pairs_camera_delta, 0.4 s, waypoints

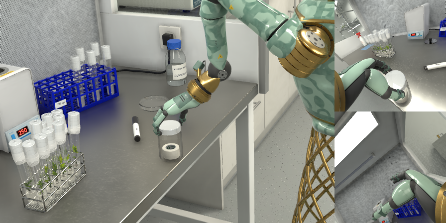R 150 -364 1562, -77 30 -56, -62 -52 59, 81, tips 13 -10 103, 18 89 104, 3 90 105. L 5 38 1409, -17 70 69, 87 -22 44, 54, tips 16 -5 105, 18 -71 105, 3 -71 105. Camera 713, -7 -91 -42

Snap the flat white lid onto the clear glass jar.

R: position x=-1 y=+0 z=+0 | L: position x=+1 y=+0 z=+1 rotation rx=-0.2 ry=-0.4 rz=-0.7 grip=+14 thumb thumb_x=-1 thumb_y=+9 thumb_z=+0 index index_x=+0 index_y=-9 index_z=+0 middle middle_x=+0 middle_y=-10 middle_z=+0
